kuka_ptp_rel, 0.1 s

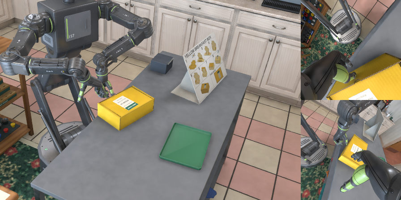R joints 79 51 -76 92 110 -80 -52, 462 -199 1006, -6 -11 -99, -4 99 -10, 96, tips 15 -12 123, 21 106 124, 4 106 125, -12 107 121, -28 105 102. L joints 90 7 -117 108 71 -68 -68, 387 -2 865, 72 7 -69, 69 6 72, 9, tips 15 -29 125, 15 -64 125, 7 -43 74, -10 -40 66, -21 -39 59. Torso joints 457. Base. Camera 1546 -975 1946, -54 61 -58, 70 71 8

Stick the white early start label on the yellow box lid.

L: PTP_REL {A1 0.32, A2 0.43, A3 0.05, A4 1.93, A5 -0.41, A6 -0.49, A7 1.40}
L: GRIP(21.9)
L: SET_thumb({thumb_x -0.1, thumb_y 12.4, thumb_z -0.4})
L: SET_index({index_x 0.1, index_y -10.9, index_z 0.4})
